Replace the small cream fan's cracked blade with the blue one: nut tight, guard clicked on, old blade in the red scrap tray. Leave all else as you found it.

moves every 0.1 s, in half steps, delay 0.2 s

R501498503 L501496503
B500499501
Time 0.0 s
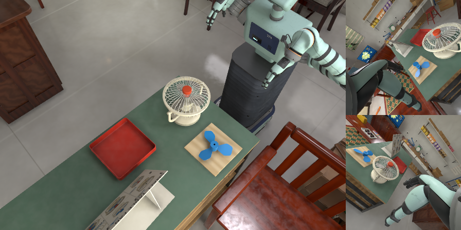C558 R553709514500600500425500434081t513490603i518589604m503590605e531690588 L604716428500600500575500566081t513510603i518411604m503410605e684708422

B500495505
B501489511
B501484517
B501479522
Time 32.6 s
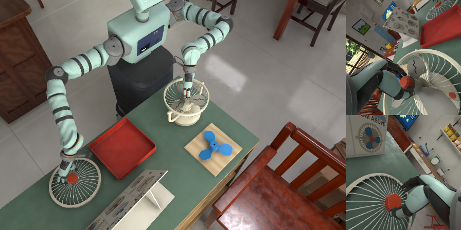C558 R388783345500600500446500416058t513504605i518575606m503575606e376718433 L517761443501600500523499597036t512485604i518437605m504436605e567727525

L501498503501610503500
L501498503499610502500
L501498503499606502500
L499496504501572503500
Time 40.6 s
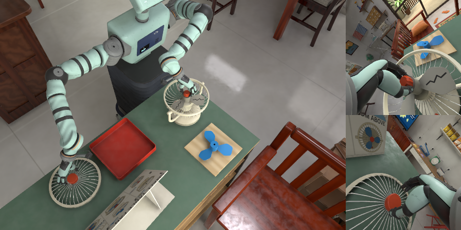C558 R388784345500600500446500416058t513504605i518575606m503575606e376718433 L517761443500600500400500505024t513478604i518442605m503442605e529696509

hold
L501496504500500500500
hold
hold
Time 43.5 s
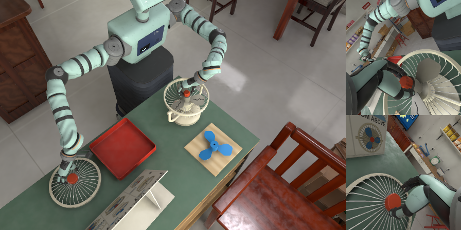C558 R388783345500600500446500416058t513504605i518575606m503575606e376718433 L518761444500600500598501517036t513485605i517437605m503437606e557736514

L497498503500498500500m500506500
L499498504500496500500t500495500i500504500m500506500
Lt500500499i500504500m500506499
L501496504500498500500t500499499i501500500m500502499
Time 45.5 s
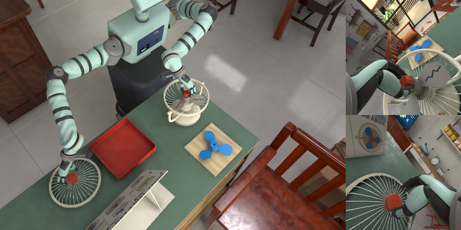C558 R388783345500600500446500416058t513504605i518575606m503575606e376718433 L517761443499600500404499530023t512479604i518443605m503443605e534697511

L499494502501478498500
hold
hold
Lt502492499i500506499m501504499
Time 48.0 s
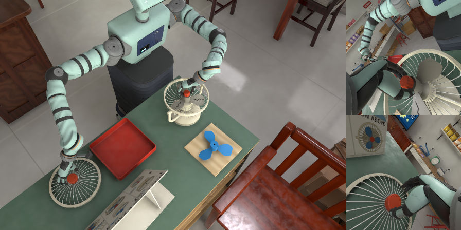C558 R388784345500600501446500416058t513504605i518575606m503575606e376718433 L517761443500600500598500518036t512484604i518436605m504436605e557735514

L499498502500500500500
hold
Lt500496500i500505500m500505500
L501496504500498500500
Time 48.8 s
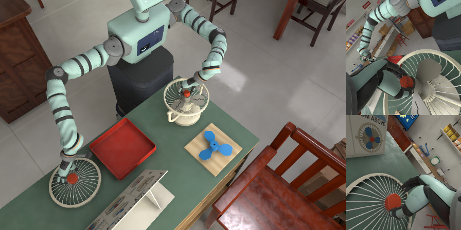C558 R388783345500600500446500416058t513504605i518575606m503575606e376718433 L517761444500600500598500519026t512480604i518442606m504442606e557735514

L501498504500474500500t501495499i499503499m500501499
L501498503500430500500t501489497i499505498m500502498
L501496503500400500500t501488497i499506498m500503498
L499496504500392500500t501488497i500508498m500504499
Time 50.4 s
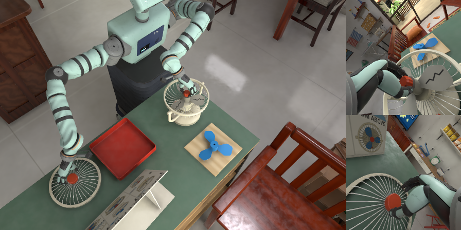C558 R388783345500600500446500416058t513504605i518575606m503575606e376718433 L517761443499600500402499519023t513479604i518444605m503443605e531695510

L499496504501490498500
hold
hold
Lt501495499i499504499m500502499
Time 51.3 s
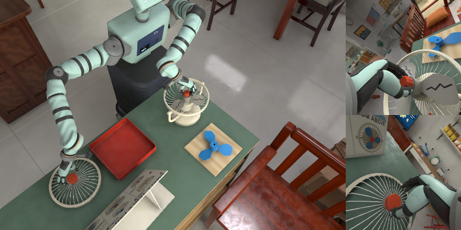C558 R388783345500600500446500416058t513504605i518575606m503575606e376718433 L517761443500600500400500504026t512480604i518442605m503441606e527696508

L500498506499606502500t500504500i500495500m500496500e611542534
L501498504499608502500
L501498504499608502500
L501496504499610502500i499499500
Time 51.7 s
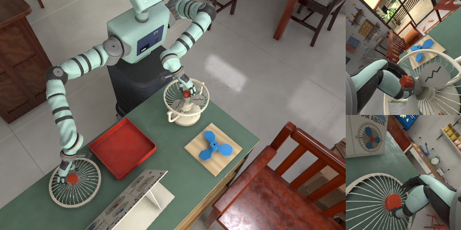C558 R388783345500600501446500416058t513504605i518575606m503575606e376718433 L517761443500600501423499564033t512483604i518438605m503437605e549703516

L501498504499610502500
L501498504499610502500
L502498505499608502500
L503498503499608502500
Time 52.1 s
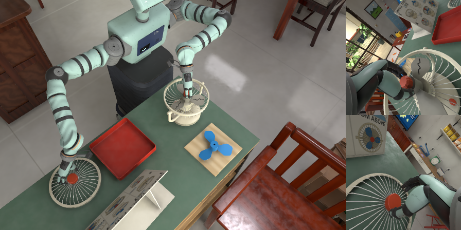C558 R388783345500600500446500416058t513504605i518575606m503575606e376718433 L517761443501600501497499600036t512485604i518436605m503436605e565721524

L503498503499610502500
L501498503501610503500
L499498502501610503500
L499498502501602503500
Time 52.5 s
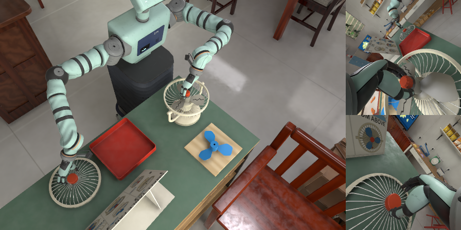C558 R388783345500600500446500416058t513504605i518575606m503575606e376718433 L517761444501600500578499562036t512485604i517436605m503436605e565734521

L499498504499564502500
hold
hold
L501496504
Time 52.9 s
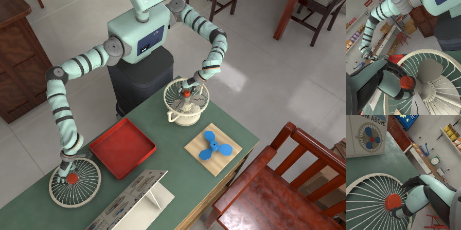C558 R388784345500600501446500416058t513504605i518575606m503575606e376718433 L517761443499600499598501517036t512485604i517436605m503436605e557735514

Lt501497500i500503500m500503500
Lt501495500i500505500m500505500
L499498502500498500500i500505500m500505500
L501496504t500496500i500506500m500505500
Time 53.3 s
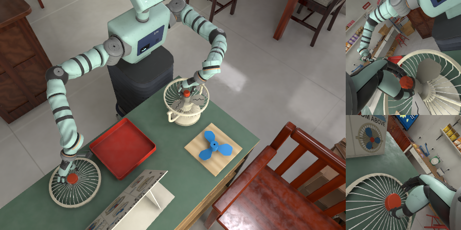C558 R388783345500600500446500416058t513504605i518575606m503575606e376718433 L517761444500600500598500518031t513482604i517439605m503439605e557735514

L501496504500498500500t500497500i500506500m500505500
Lt500501500i500501499m500501499
L501498504500490500500t500496499i500504499m500502499
L501498504501452498500t501491498i500506498m500503498
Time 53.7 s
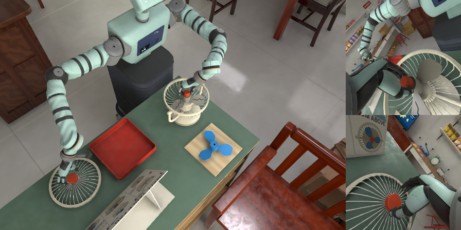C558 R388783345500600500446500416058t513504605i518575606m503575606e376718433 L517761443500600500598500519026t513481605i517442606m503442606e557735514

L501496504501412498500t501488497i500508498m501504499
L501496504500394500500
L499496504497390501500t502489498i499509498m500504499
L499496504497390501500t503490498e514446526
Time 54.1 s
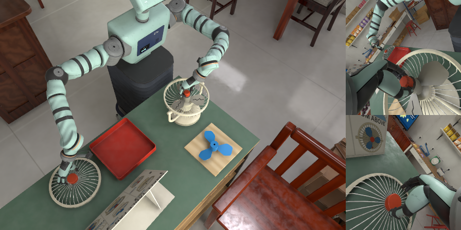C558 R388783345500600501446500416058t513504605i518575606m503575606e376718433 L517761443501600501580498561024t512479604i518442605m503443605e565732522

L499496504497392501500
L497496503498392499500
L497496501500390500500
L499496502500390500500
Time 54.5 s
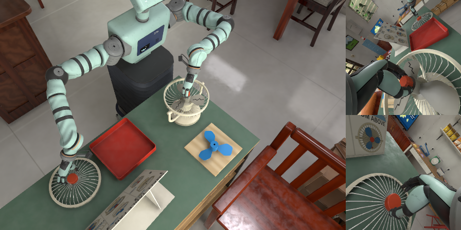C558 R388783345500600500446500416058t513504605i518575606m503575606e376718433 L517761443500600501509499600023t512478604i518442605m503443605e564718524

L499496502499390497500
L499496502499390497500
L499496502499390497500
L501496503501390498500
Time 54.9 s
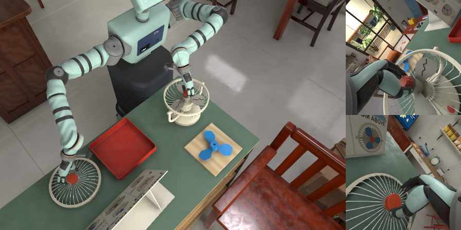C558 R388783345500600500446500416058t513504605i518575606m503575606e376718433 L517761443499600501432499574023t512479604i517443605m503443605e547701516

L501496503501398498500
L499494502499436497500
L499494502499478497500
hold
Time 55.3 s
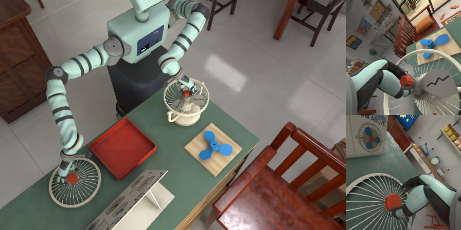C558 R388783345500600500446500416058t513504605i518575606m503575606e376718433 L517761443499600500400499507023t512479604i517443605m503443605e526695509

Lt504489498
hold
hold
Lt502494499i500504499m500502500
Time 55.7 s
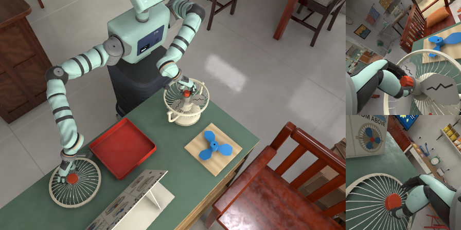C558 R388783345500600500446500416058t513504605i518575606m503575606e376718433 L517761443500600500400500502024t512479604i517443605m503443605e526695508

Lt500500499i500501500m500501500
L499496502500502500500t500501500i500499500m500499500
L499496502500510500500t500502500i500499500m500498500
L499498504500548500500t500502500i500498500m500498500
L500498506500588500500t500503500i500497500m500497500
L500498506499604502500t500504500i500495499m501495499e613540535
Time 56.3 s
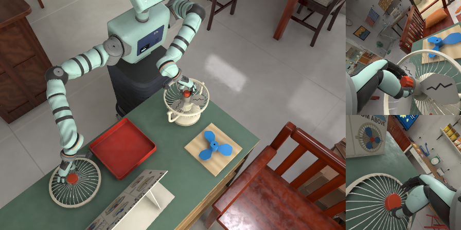C558 R388783345500600501446501416058t513504605i518575606m503575606e376718433 L517761443500600500402500519028t512481604i518440606m502440606e530695510

L501498504499608502500t501503500i500496499
L501498504499610502500i500498500m501498500
L501498504499610502500
L501498504500608500500
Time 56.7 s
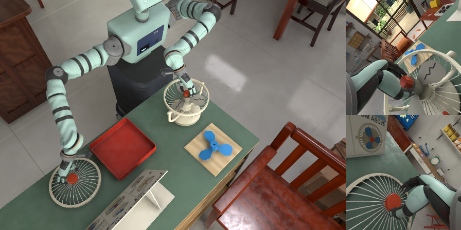C558 R388783345500600500446500416058t513504605i518575606m503575606e376718433 L517761443500600501447499585036t512485604i518436605m503436605e554706519

L501498504500608500500i500501500
L502498505499608502500
L502500505501610503500
L503500503501610503500
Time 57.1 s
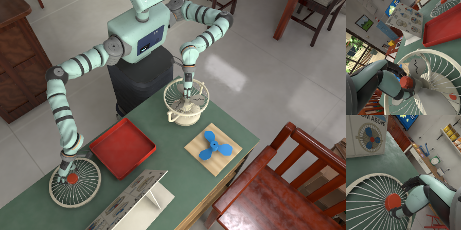C558 R388783345500600500446500416058t513504605i518575606m503575606e376718433 L517761443501600501517499599036t513485604i518436605m504436605e567723525

L501498503501610504500
L501498503501610503500
L499498502501602503500
L497498503501564503500
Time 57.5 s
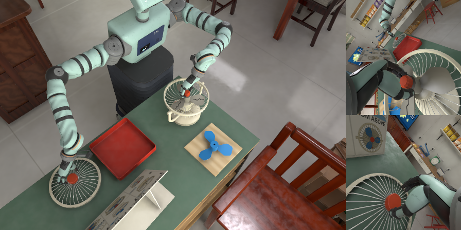C558 R388783345500600500446500416058t513504605i518575606m503575606e376718433 L518761444501600500590499544036t513485604i518437605m504436605e562734519

L496498505500522500500
L500496506
hold
hold
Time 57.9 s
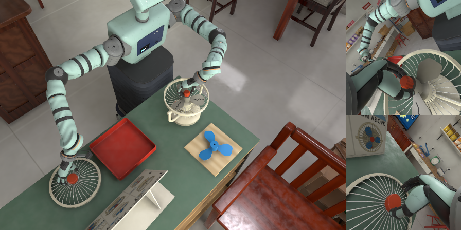C558 R388783345500600500446500416058t513504605i518575606m503575606e376718433 L517761444500600500599500517036t513485604i518437605m504436605e557735514

hold
L499498502500498500500t500495500i500505500m500505500
hold
L501496504500498500500i500505500m500505500
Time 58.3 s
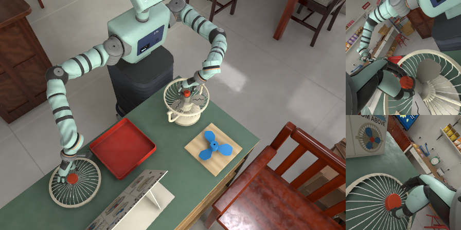C558 R388783345500600500446500416058t513504605i518575606m503575606e376718433 L517761444500600500598500517036t513485604i518437605m504437605e557735514

L501496504500498500500t500496500i500505500m500505500
L499498504500498500500i500501500m500503500
L499498504500490500500t500499500i500502500m500501500
L501498504500452500500t500494499i500504499m500502499
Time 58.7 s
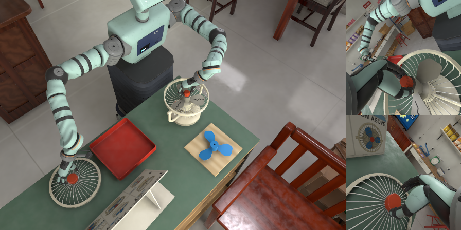C558 R388783345500600500446500416058t513504605i518575606m503575606e376718433 L517761444500600500598500519026t513480604i518442606m504442606e557735514

L501498503500412500500t501490497i500507498m500503498
L501496504498394499500t501488497i500508498m500504498
L499496504498390499500
L499496502497390501500i499509498m500506499
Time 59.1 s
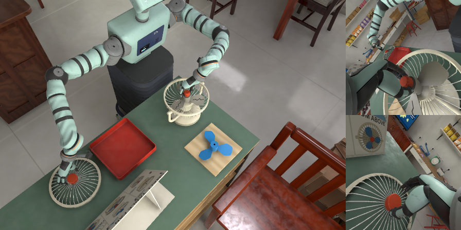C558 R388783345500600500446500416058t513504605i518575606m503575606e376718433 L517761444501600501579499561024t513479604i518443605m504442605e566732523

L499496502499392502500t502490498
L499496502500392500500e468426484
L499496502498392499500
L499496502498390499500
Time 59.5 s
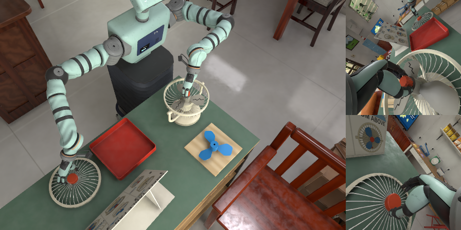C558 R388783345500600500446500416058t513504605i518575606m503575606e376718433 L517761443500600501509499600023t512478604i518443605m504442606e564716525

L501496503499390497500
L501496503501390498500
L501496503501390498500
L501496503501390496500
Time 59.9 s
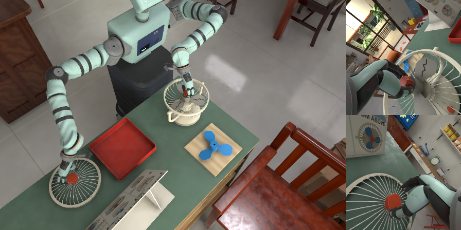C558 R388783345500600500446500416058t513504605i518575606m503575606e376718433 L517761443499600500432499574023t513479604i518443605m504443606e546700516

L501494503499398497500e392490457
L499494502499438497500
L499494504501478498500
hold
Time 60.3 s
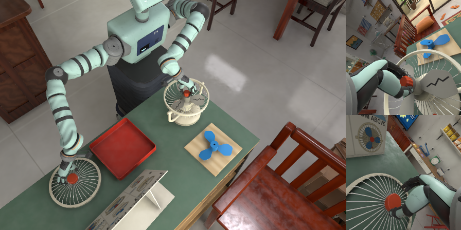C558 R388784345500600500446500416058t513504605i518575606m503575606e376718433 L517761443499600500400499506023t512479604i518444605m503443606e526695508

hold
L499496504t501491498i499505499m500503499
L501496504500502500500t500497500i500502500m500501500
Lt500501500i500499500m500499500
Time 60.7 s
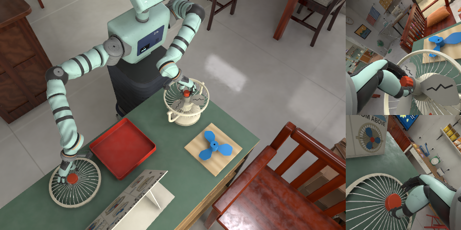C558 R388783345500600500446500416058t513504605i518575606m503575606e376718433 L517761443500600500400500502023t513479604i518444605m503443606e525695508

L499496504500510500500t500501500m500499500
L499498504500548500500t500502500i500498500m500498500e552510515
L501498504500588500500t500502500i500498500m500498500
L500498506499606502500t500505500i500495500m500494500
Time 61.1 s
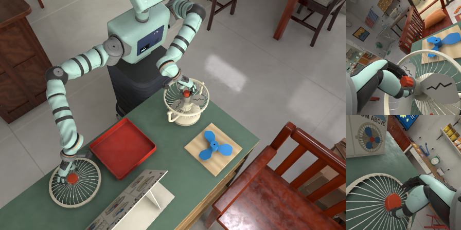C558 R388783345500600501446501416058t513504605i518575606m503575606e376718433 L517761443500600501404500528028t513481605i518441606m503441606e531696510

L500498506499608502500t500504500
L501498504499608502500t500502500m500497499
L499498504499610502500
L501498504499610502500
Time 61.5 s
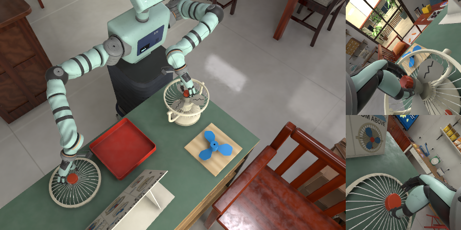C558 R388783345500600500446500416058t513504605i518575606m503575606e376718433 L517761443500600501447499585036t512485605i518437606m503436606e554706519

L502498505499608502500
L502498505499608502500
L501498503501608503500
L501498503501610503500
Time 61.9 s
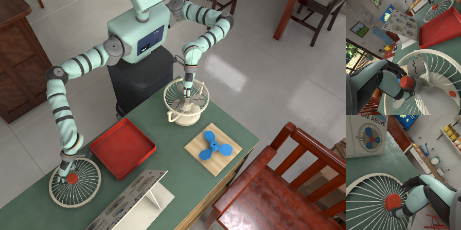C558 R388783345500600500446500416058t513504605i518575606m503575606e376718433 L517760444501600500527499596036t512485605i518436606m503436605e567724525

L501500503501610503500
L501500503501610503500
L499498504501602503500
L497496503499564502500
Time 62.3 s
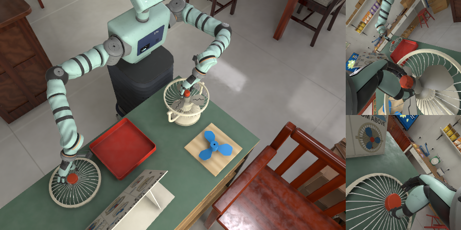C558 R388783345500600500446500416058t513504605i518575606m503575606e376718433 L518761444500600500593500535036t512485605i518436606m503436605e562734518

hold
hold
L501498504500500500500
hold
